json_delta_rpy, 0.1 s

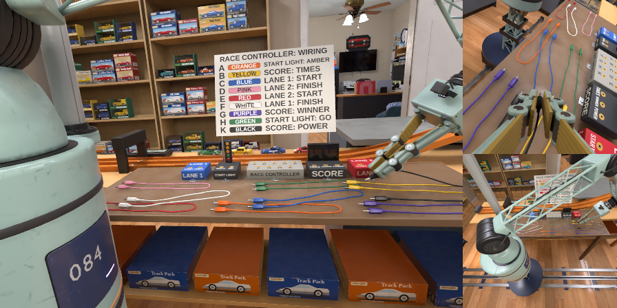R 670 399 75, -70 -6 -71, -32 92 24, 11. Base. Camera 414 -307 303, -17 95 -25, 98 16 -7

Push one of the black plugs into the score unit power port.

{"arm": {"position": {"x": -3.6, "y": 4.7, "z": 9.4}, "rotation": {"roll": 3.1, "pitch": -3.2, "yaw": 3.1}, "grip": 0.00}}
